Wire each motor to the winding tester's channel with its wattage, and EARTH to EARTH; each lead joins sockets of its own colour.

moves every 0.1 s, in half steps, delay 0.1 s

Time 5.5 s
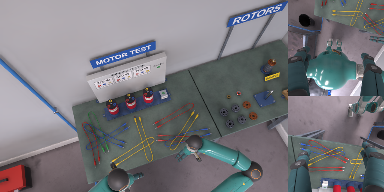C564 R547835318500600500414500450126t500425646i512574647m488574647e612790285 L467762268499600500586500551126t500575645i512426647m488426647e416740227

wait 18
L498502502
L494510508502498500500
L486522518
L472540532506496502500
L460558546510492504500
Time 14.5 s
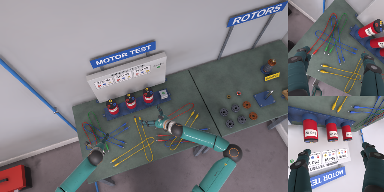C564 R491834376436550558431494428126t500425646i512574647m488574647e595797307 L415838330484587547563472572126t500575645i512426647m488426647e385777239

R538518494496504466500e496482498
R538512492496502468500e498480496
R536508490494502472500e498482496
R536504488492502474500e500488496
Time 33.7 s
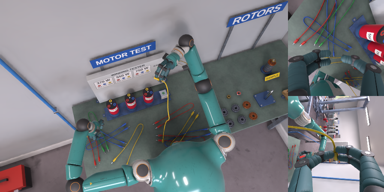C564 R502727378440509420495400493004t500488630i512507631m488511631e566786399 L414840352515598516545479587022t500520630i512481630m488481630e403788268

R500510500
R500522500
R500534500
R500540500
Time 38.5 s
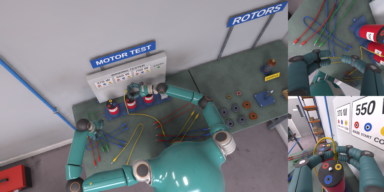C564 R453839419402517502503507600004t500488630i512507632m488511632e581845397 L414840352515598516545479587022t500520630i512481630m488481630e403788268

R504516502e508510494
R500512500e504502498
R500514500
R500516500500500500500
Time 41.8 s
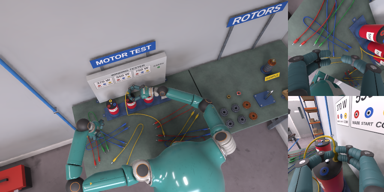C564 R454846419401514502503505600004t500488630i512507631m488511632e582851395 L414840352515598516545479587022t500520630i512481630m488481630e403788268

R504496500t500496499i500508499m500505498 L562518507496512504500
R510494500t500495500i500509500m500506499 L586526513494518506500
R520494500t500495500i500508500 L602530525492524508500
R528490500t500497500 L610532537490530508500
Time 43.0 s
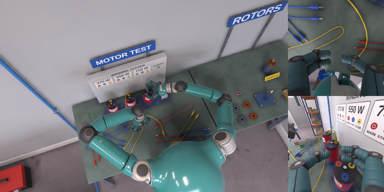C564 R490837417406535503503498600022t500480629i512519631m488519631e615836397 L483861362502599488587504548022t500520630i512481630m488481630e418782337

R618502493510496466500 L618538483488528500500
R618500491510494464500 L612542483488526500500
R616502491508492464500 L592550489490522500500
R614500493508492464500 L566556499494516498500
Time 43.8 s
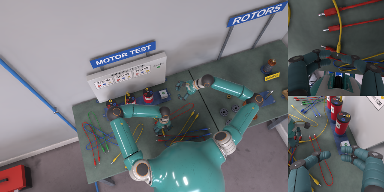C564 R539838415433574504490486599022t500480629i512519631m488519631e644813385 L511878359497597477596509526022t500520630i512481630m488481630e444793361

R616500495504490464500e543440450
R616502495504490466500
R616502495504492468500
R614504493502492468500
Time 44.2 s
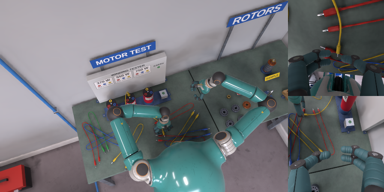C564 R568839413457590504479486597022t500480629i512519631m488519631e655796370 L511878359497597477596509527022t500520630i512481630m488481630e444794361

R612500493502492470500
R606502495502492474500
R590502495500494480500
R572502495500496486500e502460454
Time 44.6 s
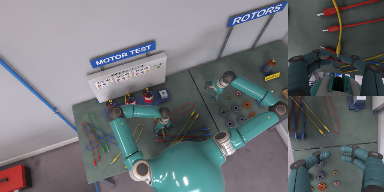C564 R589839412473596504471488595022t500480629i512519631m488519631e659785360 L511878359497597477596509527022t500520630i512481630m488481630e444794361

R550502497500498492500e500472466
R532500498
R516498500
hold
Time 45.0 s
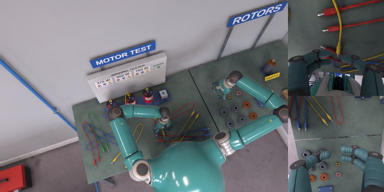C564 R599839411478598503470490595022t500480629i512519631m488519631e659777351 L511878359497597478596509527022t500520630i512481630m488481630e444794361

hold
hold
hold
L502504502500502500500
L504512504
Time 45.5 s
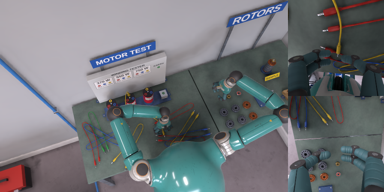C564 R599839411478598503470490595022t500480629i512519631m488519631e659777351 L512878359497597478596509526022t500520630i512481630m488481630e444794361

L504518508
L506520512
L506524510
L502528504
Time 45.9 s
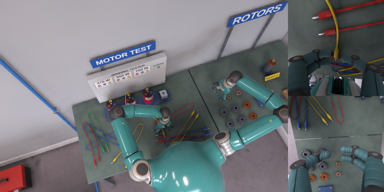C564 R599840411478598503470490595022t500480629i512519631m488519631e659777351 L513882361497597477596509526022t500520630i512481630m488481630e445796362

L500528498
L502522494
L502516494
L502510494
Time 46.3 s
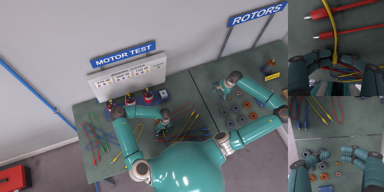C564 R599839411478598503470490595022t500480629i512519631m488519631e659777351 L513887361497597478596509526022t500520630i512481630m488481629e447800363

L500504496
L500498496m500499503
L500496498m500498504
L502500496
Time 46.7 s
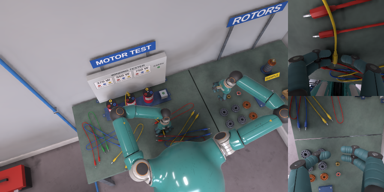C564 R599840411478598503470490595022t500480629i512519631m488519631e659777351 L513887360497597477596509526022t500520630i512481630m488482630e447800363

L502504496
hold
L500506498
L502506500
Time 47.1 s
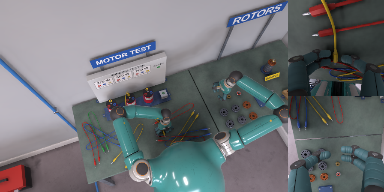C564 R599840411478598503470490595022t500480629i512519631m488519631e659777351 L513887360497597477596509526022t500520630i512481630m488482630e447800363

L504508500m500498503
L508510502
L510510502
L512504506m500499501
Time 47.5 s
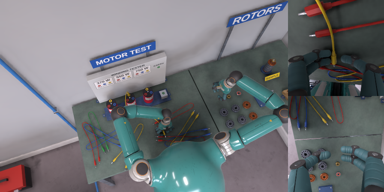C564 R599840411478598503470490595022t500480629i512519631m488519631e659777351 L515888360497597477596509526022t500519629i512481630m488480633e448801364

L514504506m500500499
L516506506t500502501i500501501m500501498
L514506504
L508506504t500503502
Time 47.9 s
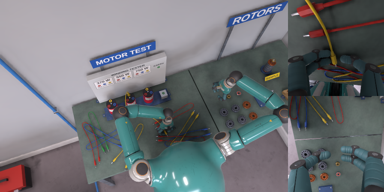C564 R599839411478598503470490595022t500480629i512519631m488519631e659777351 L517888361497597478596509526021t500518628i512480630m488481631e450802365

L504506504500502500500
L502508504t500504503i500501502
hold
L500510504i500501502
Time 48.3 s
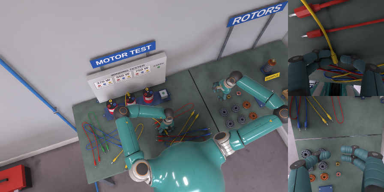C564 R599839411478598503470490595022t500480629i512519631m488519631e659777351 L518888362497598478596509525021t500518628i512481630m488481631e451802365

L500508504t500505503
L500508506
L500506506t500505503
Lt500505503i500500502
L498506504t500497502i500505501m500505500
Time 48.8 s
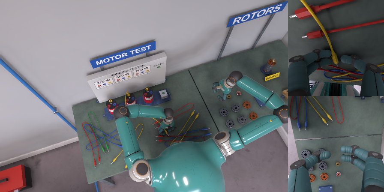C564 R599840411478598503470490595022t500480629i512519631m488519631e659777351 L518888362497598478596509525021t500520629i512482630m488481631e451802365

Lt500496501
L500506504i500505500m500505499
L498504502t500497500i500505500m500505499
L498504502t500497501m500505500
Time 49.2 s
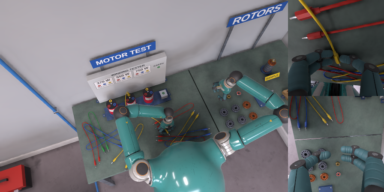C564 R599840411478598503470490595022t500480629i512519631m488519631e659777351 L518888363497598478596508525013t500516629i512486630m488486631e451802365

Lt500497500i500504500m500505500
Lt500502500i500499501m500505500
Lm500505500
Lt500499499i500501500m500501499
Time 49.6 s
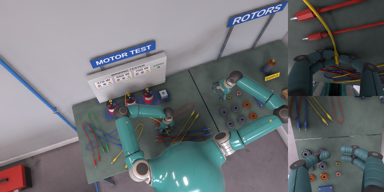C564 R599839411478598503470490595022t500480629i512519631m488519631e659777351 L518888363497598478596509525008t500515629i512488630m488491631e451802365

Lt500494498i500503499m500501498
Lt500491496i500505498m500503497
Lt500491496i500506498m500505497
Li500506498m500507497
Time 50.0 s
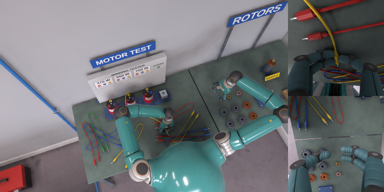C564 R599839411478598503470490595022t500480629i512519631m488519631e659777351 L518888363497598478596509525006t500513629i512489629m488491630e451802365

Li500506498
Lt500492496
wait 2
L500500498t500488493i500509496m500511494
L500494500t500487492i500511495m500512493
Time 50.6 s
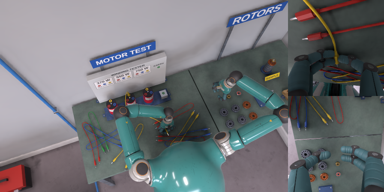C564 R599839411478598503470490595022t500480629i512519631m488519631e659777351 L518888363497598478596509525006t500513629i512489629m488491630e451802365

L500484500
L498472504500498500500t500490494i500507497m500510495
L496462512502488500500
L492454522504476498500
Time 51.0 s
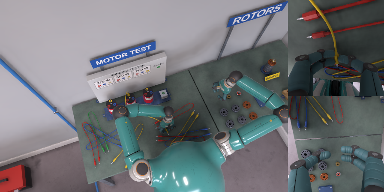C564 R599840411478598503470490595022t500480629i512519631m488519631e659777351 L517884363497598478596509527005t500513629i512490630m488491631e450800365

L488450534508460496500
L482450546510446496500
L479450554508434494500
L479450558506426490500
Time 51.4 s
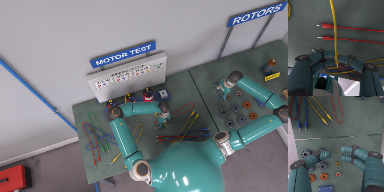C564 R599839411478598503470490595022t500480629i512519631m488519631e659777351 L515873372506599485582504557005t500513629i512490630m488491631e444793361

L479450560506422488500e456470468
L479450558504422486500e460468468
L479452554500422484500t500489494i500508496m500510494e460476466
L479454552496422480500t500490494i500507496e464482468
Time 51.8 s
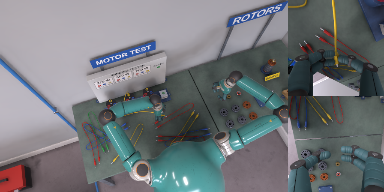C564 R599840411478598503470490595022t500480629i512519631m488519631e659777351 L511862385522598497537495593005t500513629i512490630m488491631e434787354

L479456554494420478500
L479456552492422476500
L481456550488424474500t500488493i500508496m500511493
L481454552486426470500t500489493
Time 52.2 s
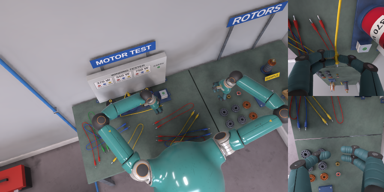C564 R599840411478598503470490595022t500480629i512519631m488519631e659777351 L507852396536593509477499597005t500513629i512490630m488491631e427784347

L481456552482426468500
L479456552480428466500t500490494i500507497m500510494
L479454554478432464500t500489493i500508496
L479454554476434462500t500488493i500509496m500511493
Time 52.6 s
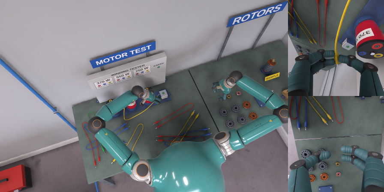C564 R599840411478598503470490595022t500480629i512519631m488519631e659777351 L503842408550584522432522570005t500513629i512490630m488491631e422783342

L481454556474436460500t500486491i500510494m500513492e492494488
L479452558472438458500i500511494
L479450562470440458500t500485490i500512493
L477454566470446458500
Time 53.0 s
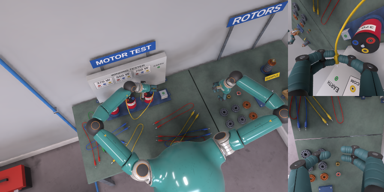C564 R599840411478598503470490595022t500480629i512519631m488519631e659777351 L499831421561572533421556525005t500513629i512491630m488491631e420783340

L477474570476458464500
L477496568482472474500t500486491i500510494m500512493
L484508548490486486500t500489494i500508496m500510495
L490510528
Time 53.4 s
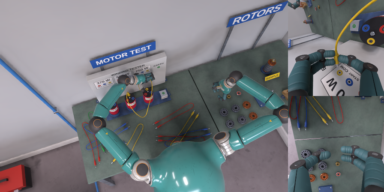C564 R599840411478598503470490595022t500480629i512519631m488519631e659777351 L494827436567563539434575493005t500513629i512491630m488491631e422786344

L496506514
L498504508500498500500t500489493
L498502504
hold
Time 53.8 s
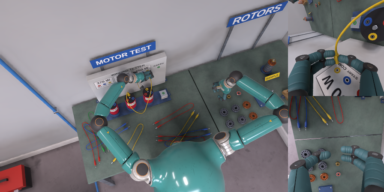C564 R599839411478598503470490595022t500480629i512519631m488519631e659777351 L493828439567562540435575492005t500513630i512490630m488492631e424789346

hold
L500500500
hold
hold
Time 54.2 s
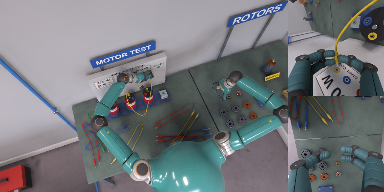C564 R599840411478598503470490595022t500480629i512519631m488519631e659777351 L493828439567562540435575492005t500513630i512490630m488492631e424789346

hold
hold
L502500500
hold
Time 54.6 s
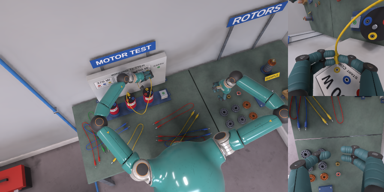C564 R599840411478598503470490595022t500480629i512519631m488519631e659777351 L493828439567562540435575492005t500513630i512490630m488492631e424789346

hold
hold
hold
L500500502
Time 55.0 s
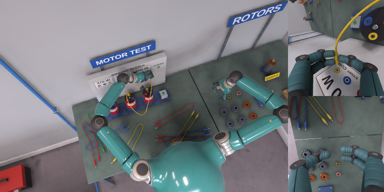C564 R599840411478598503470490595022t500480629i512519631m488519631e659777351 L493828439567562540435575492005t500513630i512490630m488492631e424789346

hold
hold
L498500504500502500500
L496498510500504500500
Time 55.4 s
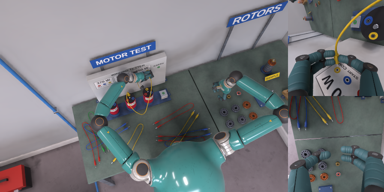C564 R599840411478598503470490595022t500480629i512519631m488519631e659777351 L493828439567562540435575492005t500513630i512490630m488492631e424789346

L496498514
L496498514
L496498512
L496500512
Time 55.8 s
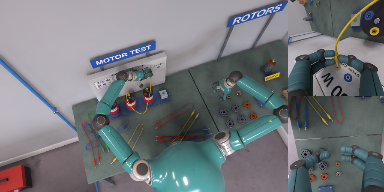C564 R599840411478598503470490595022t500480629i512519631m488519631e659777351 L492827442568562539434575493005t500513630i512490630m488492631e426790348

L496500512
L496500512
L496500512500500500500
L494500512t500488493i500509496m500511494
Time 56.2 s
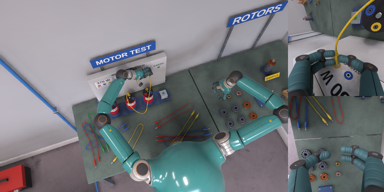C564 R599840411478598503470490595022t500480629i512519631m488519631e659777351 L491828444568563539434575493005t500513630i512490630m488492631e428791350

Lt500486491i500510494m500512493
L498500506t500485490i500512494m500513492
Lt500484489i500512493m500514491
hold
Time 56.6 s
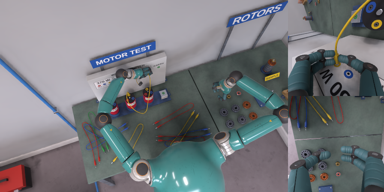C564 R599839411478598503470490595022t500480629i512519631m488519631e659777351 L491828445568563538434575494005t500513630i512491630m488492631e429791351

L498500504
L496498512
L492498518
L492500522
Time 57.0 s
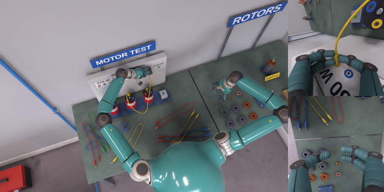C564 R599839411478598503470490595022t500480629i512519631m488519631e659777351 L491827446568563538434575493005t500513630i512491630m488492631e429792352

L490500522
L492498516
hold
R500502504
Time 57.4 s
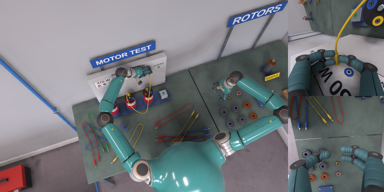C564 R599839411478598504470490595022t500480629i512519631m488519631e659777351 L491828447568563538434575494005t500513630i512491630m488492631e431792353

hold
L492498514
L494498508
L496498502
L498498500
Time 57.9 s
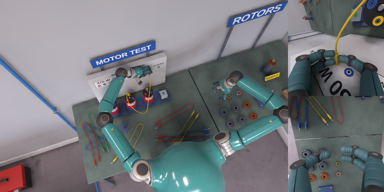C564 R600839411478598503470490595022t500480629i512519631m488519631e659777351 L491828447568563538434575494005t500513630i512491630m488492631e430792353

L498498498
hold
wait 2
L498498498
L498498496
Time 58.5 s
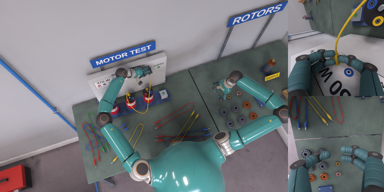C564 R600840412478598503470490595022t500480629i512519631m488519631e659777351 L491828447568563539434575493005t500513630i512491630m488492631e430792352

hold
hold
hold
R506496498502490500500 L500498498t500486490i500511494m500512492
R512492498504476500500 L498498500t500493495i500504497m500504496
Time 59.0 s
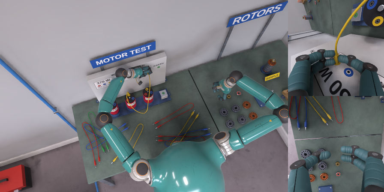C564 R599840412478598503470490595022t500480629i512519631m488519631e659777351 L491828447568562539434575493004t500513630i512491630m488492631e429792352

R520486498510460498500 L496496496t500501499i500496500m500496499
R526482500514444498500 L494494490t500504499i500494500m500493499
R532480498514430498500 L488486482t500505500i500494500m500492500
R532480498516422498500 L484482478m500495500
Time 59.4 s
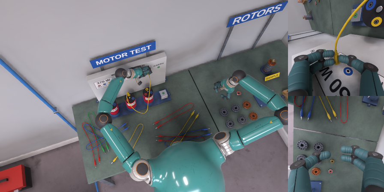C564 R604837412478598504444484581022t500480629i512519631m488519631e659775348 L490827446568562539434575493009t500514629i512488630m488489630e429791351

R532480500518420498500 L480476466t500504500i500495500m500495500
R532482500518418496500 L484474454500504502500t500503500
R530480498518418496500 L509488442504510508500i500498500
R528482498518420498500 L541508434508516516500
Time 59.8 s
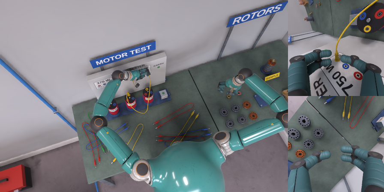C564 R611833411478598503408479534022t500480629i512519631m488519631e659774344 L486822438568563538434575494020t500519629i512482630m488482630e423788345

R530482500518420498500 L569526433512524522500
R532482500518418496500 L587536437514528526500
R532482500518418496500 L593544439514532526500
R530480500518420498500 L593544441514534526500
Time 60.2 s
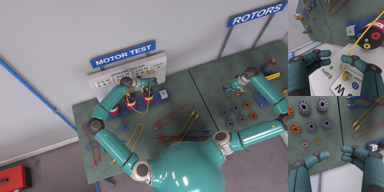C564 R617828411478598504406480472022t500480629i512519631m488519631e660774341 L499827424563570533424564511022t500520629i512481630m488481630e422783341

R532480500516422498500 L593544441514536528500
R534480498516426496500 L595542439514540528500
R532480498514438498500 L595542439512542526500e566474539
R528480500510454498500 L593544439510542526500
